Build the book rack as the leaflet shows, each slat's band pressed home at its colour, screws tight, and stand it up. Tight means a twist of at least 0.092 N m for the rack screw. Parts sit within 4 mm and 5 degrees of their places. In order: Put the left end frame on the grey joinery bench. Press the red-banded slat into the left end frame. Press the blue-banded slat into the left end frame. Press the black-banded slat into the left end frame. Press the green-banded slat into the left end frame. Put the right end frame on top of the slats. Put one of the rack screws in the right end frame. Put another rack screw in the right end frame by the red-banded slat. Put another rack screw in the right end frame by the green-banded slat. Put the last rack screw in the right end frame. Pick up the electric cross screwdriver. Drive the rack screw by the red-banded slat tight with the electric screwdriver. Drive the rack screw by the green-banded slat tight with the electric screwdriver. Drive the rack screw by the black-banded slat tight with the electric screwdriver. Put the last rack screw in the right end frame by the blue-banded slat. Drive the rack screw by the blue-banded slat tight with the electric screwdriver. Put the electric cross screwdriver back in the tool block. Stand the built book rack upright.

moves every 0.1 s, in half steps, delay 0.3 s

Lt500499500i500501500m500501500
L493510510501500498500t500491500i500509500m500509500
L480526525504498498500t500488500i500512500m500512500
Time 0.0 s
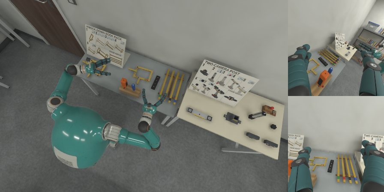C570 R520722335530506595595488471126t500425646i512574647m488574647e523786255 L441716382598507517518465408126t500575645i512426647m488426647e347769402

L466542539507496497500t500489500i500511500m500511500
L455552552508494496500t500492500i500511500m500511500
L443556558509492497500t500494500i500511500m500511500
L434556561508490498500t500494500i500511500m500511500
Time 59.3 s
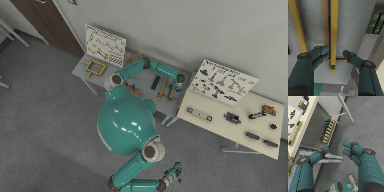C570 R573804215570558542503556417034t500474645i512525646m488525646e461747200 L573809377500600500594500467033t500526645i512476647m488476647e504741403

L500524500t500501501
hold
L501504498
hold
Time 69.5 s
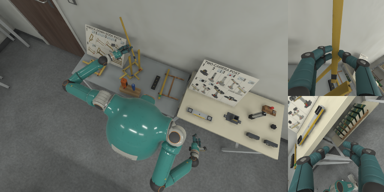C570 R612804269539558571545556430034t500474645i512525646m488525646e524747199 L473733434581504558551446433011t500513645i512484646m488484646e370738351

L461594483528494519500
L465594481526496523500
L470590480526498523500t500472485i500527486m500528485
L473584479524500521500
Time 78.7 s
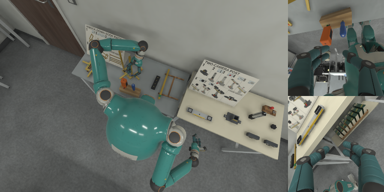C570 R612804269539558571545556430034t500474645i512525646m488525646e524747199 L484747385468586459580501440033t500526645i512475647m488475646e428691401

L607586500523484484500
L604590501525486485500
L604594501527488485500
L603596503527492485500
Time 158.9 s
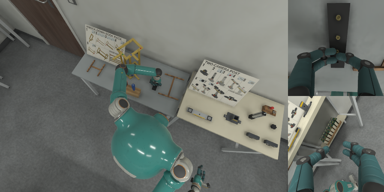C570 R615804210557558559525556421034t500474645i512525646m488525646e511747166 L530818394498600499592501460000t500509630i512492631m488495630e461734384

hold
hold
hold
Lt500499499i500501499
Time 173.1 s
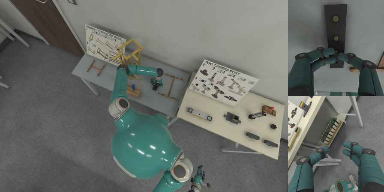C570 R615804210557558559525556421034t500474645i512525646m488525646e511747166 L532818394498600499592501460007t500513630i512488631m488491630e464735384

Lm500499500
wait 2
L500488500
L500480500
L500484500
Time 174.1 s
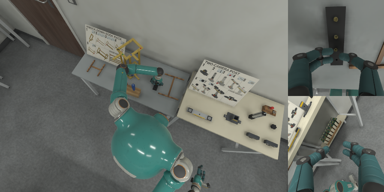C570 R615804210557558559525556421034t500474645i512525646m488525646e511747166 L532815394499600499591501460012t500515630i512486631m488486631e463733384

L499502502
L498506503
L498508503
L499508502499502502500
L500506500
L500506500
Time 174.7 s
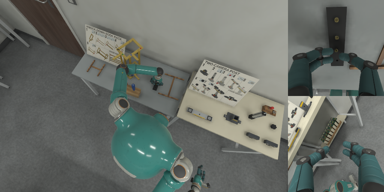C570 R615804210557558559525556421034t500474645i512525646m488525646e511747166 L532815394498600499592501460012t500515630i512486631m488486631e463734384

L500506500
L500506500
L500504500
L500504500
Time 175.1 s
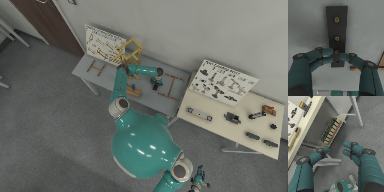C570 R615804210557558559525556421034t500474645i512525646m488525646e511747166 L532817394498600498591502459012t500515630i512486631m488486631e464734384

L500506500
L500506500
L500506500
L500506500
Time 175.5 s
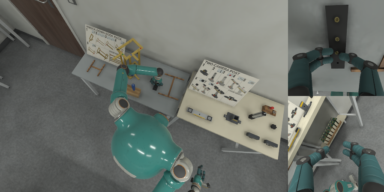C570 R615804210557558559525556421034t500474645i512525646m488525646e511747166 L532818394498600498591501459012t500515630i512486631m488486631e464735384

hold
L500500500
hold
hold
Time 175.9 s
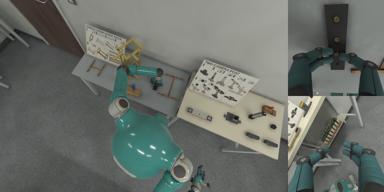C570 R615804210557558559525556421034t500474645i512525646m488525646e511747166 L532819394498600499591501459012t500515629i512486630m488486631e464736384

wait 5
L498496499
L499492497
L499494497
hold
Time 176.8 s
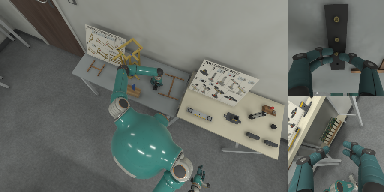C570 R615804210557558559525556421034t500474645i512525646m488525646e511747166 L532819394498600498591501459012t500515629i512486630m488486631e464736384

L500500500
hold
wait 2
L502500501
hold
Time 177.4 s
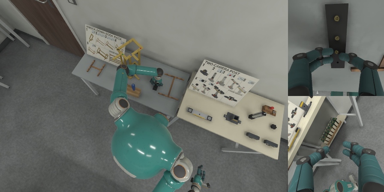C570 R615804210557558559525556421034t500474645i512525646m488525646e511747166 L532818394498600498591501459012t500515630i512486630m488486631e464735384

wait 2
Lt500495500i500505500m500505500
hold
Lt500495500i500505500m500505500
Lt500496500i500505500m500505500
Lt500496500i500505500m500505500
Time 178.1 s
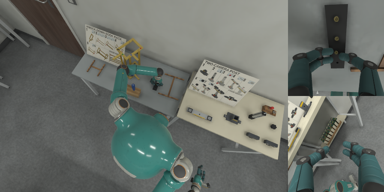C570 R615804210557558559525556421034t500474645i512525646m488525646e511747166 L532818394498600498591501459010t500514630i512487630m488487631e464735384

Lt500501499i500501499m500500499
hold
hold
Lt500498499i500502499m500501500
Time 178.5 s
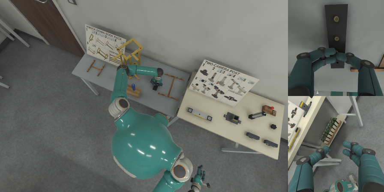C570 R615804210557558559525556421034t500474645i512525646m488525646e511747166 L532818394498600498591501459000t500509630i512491631m488493631e464735384

hold
Lt500498500
hold
hold
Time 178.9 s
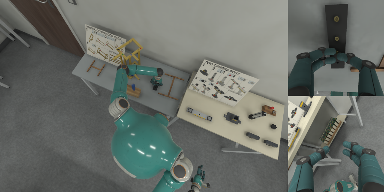C570 R615804210557558559525556421034t500474645i512525646m488525646e511747166 L532818394498600498591501459001t500510629i512492630m488492630e464735384

L502500501
hold
L503500502
L504500501
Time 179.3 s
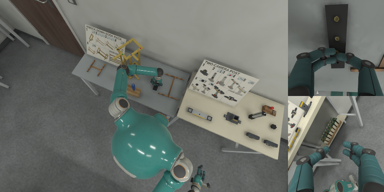C570 R615804210557558559525556421034t500474645i512525646m488525646e511747166 L532818394498600498591501459000t500509629i512491631m488494630e464735384

hold
hold
hold
Li500501499
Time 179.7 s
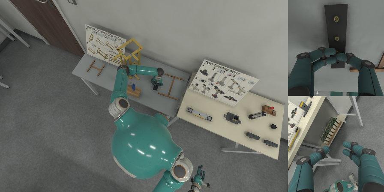C570 R615804210557558559525556421034t500474645i512525646m488525646e511747166 L533818394498600498591501459000t500509629i512491631m488494630e464735384

Lt500500499i500501500
Lt500502500i500498500m500498500
Lt500503500i500497500m500497500
Lt500504500i500495500m500495500
Lt500504500m500494500
hold
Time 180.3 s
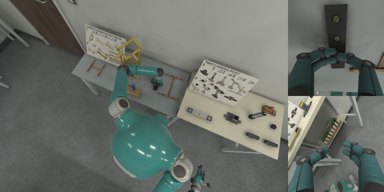C570 R615804210557558559525556421034t500474645i512525646m488525646e511747166 L533818394498600498591501459002t500511629i512491631m488493630e464735384

Lm500497501
hold
hold
L500488500
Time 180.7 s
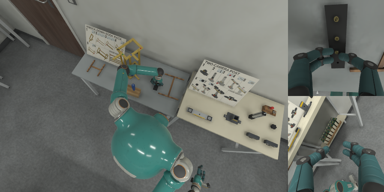C570 R615804210557558559525556421034t500474645i512525646m488525646e511747166 L533818394498600498591501459011t500515629i512486631m488487630e464735384

L500478500
L500484500
hold
hold
hold
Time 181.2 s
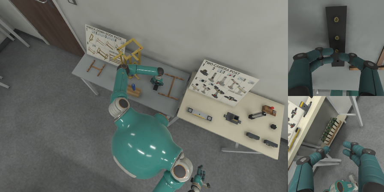C570 R615804210557558559525556421034t500474645i512525646m488525646e511747166 L533815394498600499591501459011t500515629i512486631m488486631e464734384

L500500500
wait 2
L500502500
L502506501499498497500
L503510499
L500508500
L500506500
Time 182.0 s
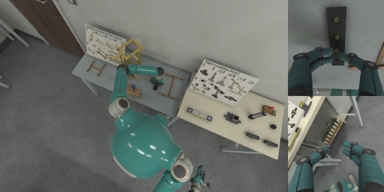C570 R615804210557558559525556421034t500474645i512525646m488525646e511747166 L533815394498600498591501459011t500515629i512486631m488486631e464734384

L500506500
hold
L500504500
L500506500
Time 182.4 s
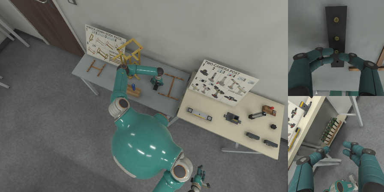C570 R615804210557558559525556421034t500474645i512525646m488525646e511747166 L533817394499600498592500460011t500515629i512486631m488486631e464735384

L500506500
L500506500
L500506500
L498506499
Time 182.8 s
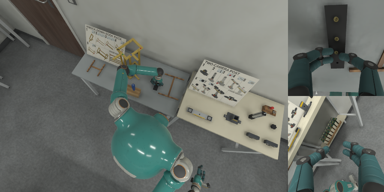C570 R615804210557558559525556421034t500474645i512525646m488525646e511747166 L533818394499600498592500460011t500515629i512486631m488486631e464736384

L500504500
L500500500
hold
hold
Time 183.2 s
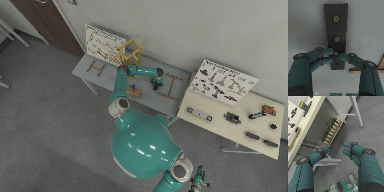C570 R615804210557558559525556421034t500474645i512525646m488525646e511747166 L533819394499600498592500460011t500515629i512487630m488486631e464736384

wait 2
Li500499500
hold
Li500499501
L500498500
L498494499
L498492499
Li500500499
L500500500
hold
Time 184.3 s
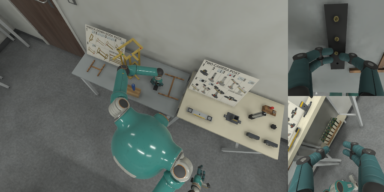C570 R615804210557558559525556421034t500474645i512525646m488525646e511747166 L533818394499600498592500460012t500515629i512485631m488486631e464736384

hold
Lt500499500m500501500
Lt500495500i500505500m500505500
hold
Lt500496500m500505500
Lt500496500i500505500m500505500
Li500505500m500505500
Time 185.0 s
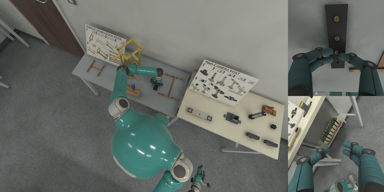C570 R615804210557558559525556421034t500474645i512525646m488525646e511747166 L533818394499600498592500460009t500514629i512486630m488488631e464736384

Lt500500499i500501499m500501499
hold
Li500500499
Lt500498500i500502500m500501500
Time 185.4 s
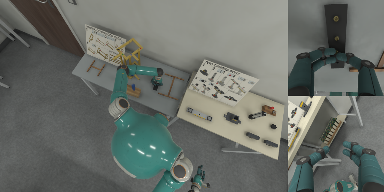C570 R615804210557558559525556421034t500474645i512525646m488525646e511747166 L533818394499600498592500460000t500509630i512491631m488494631e464736384

hold
hold
L502500501i500502499
Lt500499499
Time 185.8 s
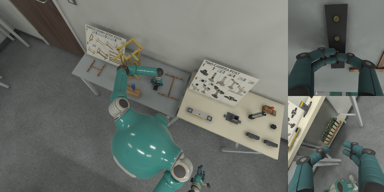C570 R615804210557558559525556421034t500474645i512525646m488525646e511747166 L533818394499600498592500460000t500510629i512491630m488494630e464736384

L503500502
L505500503
hold
hold
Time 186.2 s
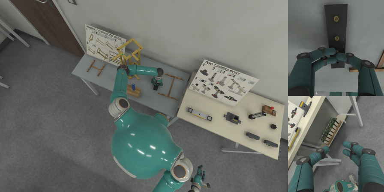C570 R615804210557558559525556421034t500474645i512525646m488525646e511747166 L533818394499600498592500460000t500509630i512491631m488495630e464736384

hold
Li500501499
Lt500499500i500501500
Lt500501500i500499500m500499500
Lt500503500i500497500m500497500
Lt500504500i500496500m500496500
Lt500505500i500495500m500494500
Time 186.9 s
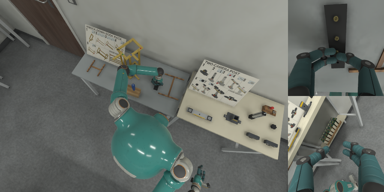C570 R615804210557558559525556421034t500474645i512525646m488525646e511747166 L534818395499600498592500460000t500509630i512491631m488495630e465736384

Li500497500m500494501
hold
hold
Lm500498500
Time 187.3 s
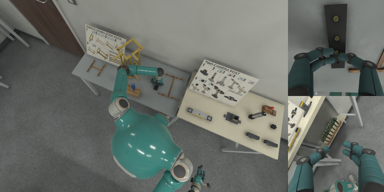C570 R615804210557558559525556421034t500474645i512525646m488525646e511747166 L534818395499600498592500460008t500514630i512487631m488490630e465736384

hold
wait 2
L500488500
L500480500
L500484500
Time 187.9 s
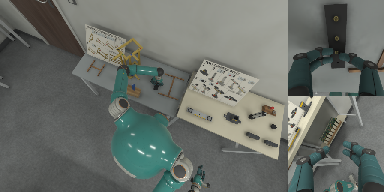C570 R615804210557558559525556421034t500474645i512525646m488525646e511747166 L534818395499600498592500460012t500515630i512486631m488486631e464736384

hold
hold
hold
hold
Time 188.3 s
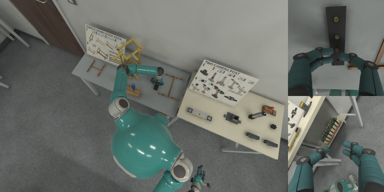C570 R615804210557558559525556421034t500474645i512525646m488525646e511747166 L533815394499600498592500460012t500515630i512486631m488486631e464734384

L503502499502500501500
L503506499
L502508501
L500508500
L500506500
L500506500
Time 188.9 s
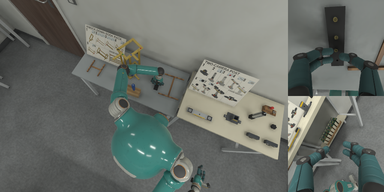C570 R615804210557558559525556421034t500474645i512525646m488525646e511747166 L534816395498600499592501460012t500515630i512486631m488486631e465735384

L500506500
L500506500
L500504500
L498504499
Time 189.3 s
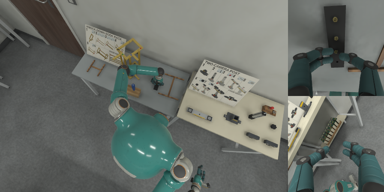C570 R615804210557558559525556421034t500474645i512525646m488525646e511747166 L534817395498600499592501460012t500515630i512486631m488486631e465735384

L498506499
L500506500
L500506500
L500506500
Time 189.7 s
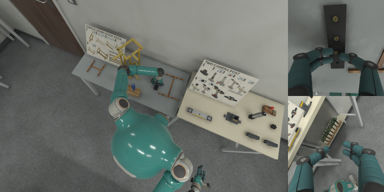C570 R615804210557558559525556421034t500474645i512525646m488525646e511747166 L534818395498600499592501460012t500515630i512486631m488486631e465736384

L500500500
hold
hold
hold
hold
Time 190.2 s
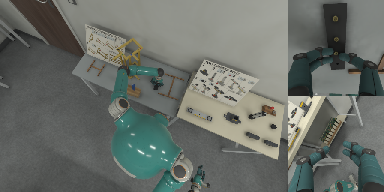C570 R615804210557558559525556421034t500474645i512525646m488525646e511747166 L534819395498600499592501460012t500515629i512486631m488486631e465737383

hold
hold
L500496500
L498492499
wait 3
Lt500495500i500505500m500505500
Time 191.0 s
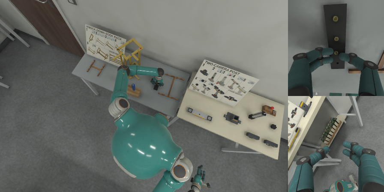C570 R615804210557558559525556421034t500474645i512525646m488525646e511747166 L534818394498600499592501460012t500515629i512486631m488486631e465736384

hold
Lt500495500i500505500m500505500
Lt500496500i500505500m500505500
Lt500499500i500503500m500505500
Lt500501499i500501499m500500499
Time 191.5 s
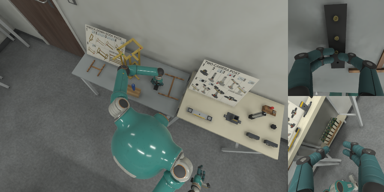C570 R615804210557558559525556421034t500474645i512525646m488525646e511747166 L534818394498600499592501460006t500512630i512489631m488489631e465736384

L500500500t500500499
Lt500498499i500502499m500500499
Lm500501500
hold
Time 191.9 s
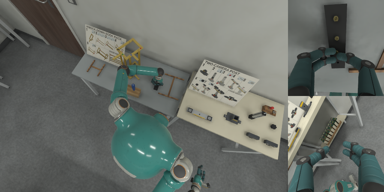C570 R615804210557558559525556421034t500474645i512525646m488525646e511747166 L534818394498600499592501460000t500510630i512492631m488494630e465736384

hold
hold
L503500499
hold
L503500499
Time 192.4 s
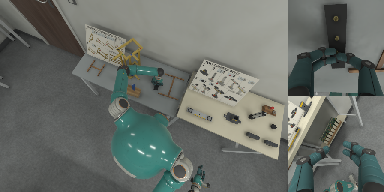C570 R615804210557558559525556421034t500474645i512525646m488525646e511747166 L534818394498600499592501460000t500510630i512492631m488494630e465736384

hold
hold
hold
Lt500499499i500501499
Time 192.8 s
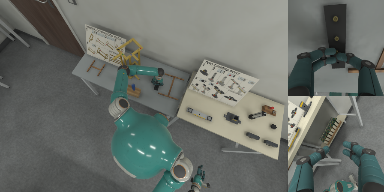C570 R615804210557558559525556421034t500474645i512525646m488525646e511747166 L534818394498600499592501460000t500510630i512492631m488494630e465736384

Lt500500499i500501500
Lt500502500i500498500m500498500
Lt500503500i500497500m500497500
Lt500504500i500495500m500495500
Lt500504500i500495500m500494500
hold
Lt500501500m500497501
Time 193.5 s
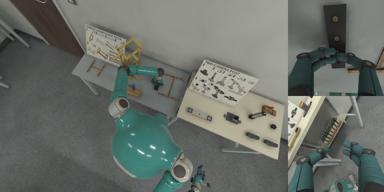C570 R615804210557558559525556421034t500474645i512525646m488525646e511747166 L534818394498600499592501460003t500511629i512490631m488492630e465736384

hold
hold
L500488500
L498478499
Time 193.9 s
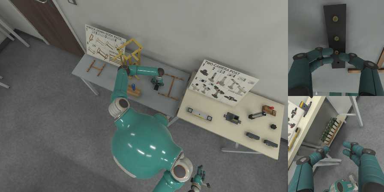C570 R615804210557558559525556421034t500474645i512525646m488525646e511747166 L534818394498600499592501460012t500515629i512486631m488487630e465736384

L500484500
hold
hold
hold
